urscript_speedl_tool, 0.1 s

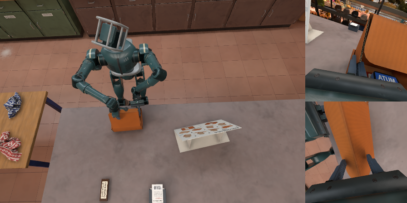R -314 1215 455, 0 100 1, 9 1 -100, 62. L -167 1296 474, 13 31 -94, -99 -4 -15, 2. Base. Camera 1414, -4 91 42, 100 4 0

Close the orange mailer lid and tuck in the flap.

speedl(in_tool([-0.004, 0.003, 0.004, 0.00, 0.00, 0.00]), a=5) # right
rq_move(119) # right
speedl(in_tool([0.000, 0.000, 0.000, 0.00, 0.00, 0.00]), a=5) # left
rq_move(255) # left
set_base([0.000, 0.000, 0.00])
